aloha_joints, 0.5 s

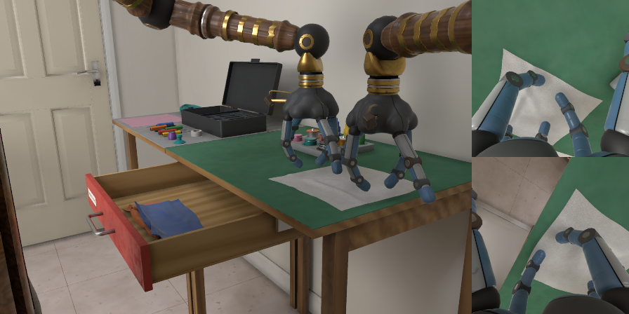R joints 36 67 -97 100 66 -87 -2, 639 -87 856, -1 0 -100, 37 93 0, 195, tips 0 -147 156, 27 0 178, 0 136 163, -28 0 179. L joints 37 76 -105 97 74 -78 -48, 666 125 856, -1 0 -100, 37 93 -1, 195, tips 0 147 156, 27 0 179, 0 -138 162, -28 0 179. Torso joints 383. Base. Camera -70 -560 1134, 58 78 -26, 80 -60 -3
[0.644, 1.321, -1.824, 1.690, 1.293, -1.356, -0.843, 1.00, 0.000, 0.147, 0.156, 0.027, 0.000, 0.179, 0.000, -0.138, 0.162, -0.028, 0.000, 0.179, 0.631, 1.161, -1.699, 1.748, 1.146, -1.525, -0.036, 1.00, 0.000, -0.147, 0.156, 0.027, 0.000, 0.178, 0.000, 0.136, 0.163, -0.028, 0.000, 0.179, 0.383, 0.000, 0.000, 0.000]

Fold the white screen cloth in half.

[0.603, 1.321, -1.819, 1.605, 1.307, -1.335, -0.886, 1.00, 0.000, 0.147, 0.156, 0.028, 0.000, 0.179, 0.000, -0.139, 0.161, -0.027, 0.000, 0.179, 0.609, 1.170, -1.694, 1.672, 1.155, -1.495, -0.086, 1.00, 0.000, -0.147, 0.156, 0.027, 0.000, 0.179, 0.000, 0.136, 0.163, -0.027, 0.000, 0.179, 0.383, 0.000, 0.000, 0.000]
